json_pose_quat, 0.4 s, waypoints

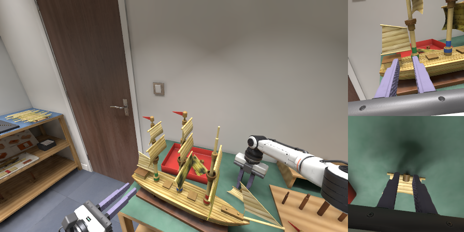R 564 -421 30, -7 10 -99, -82 -58 0, 29. L 546 106 145, 75 -66 -9, -66 -75 0, 30. Base. Camera 162 -14 624, 91 -14 -40, -15 -99 0
{"right": {"position": [0.564, -0.421, 0.030], "rotation": [0.029, -0.887, 0.458, 0.054], "gripper": 0.029}, "left": {"position": [0.546, 0.106, 0.145], "rotation": [0.237, 0.690, -0.261, 0.632], "gripper": 0.030}, "base": [0.000, 0.000, 0.000]}

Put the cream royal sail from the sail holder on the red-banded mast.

{"right": {"position": [0.563, -0.420, 0.019], "rotation": [0.027, -0.887, 0.458, 0.052]}, "left": {"position": [0.546, 0.106, 0.146], "rotation": [0.237, 0.689, -0.267, 0.631]}}
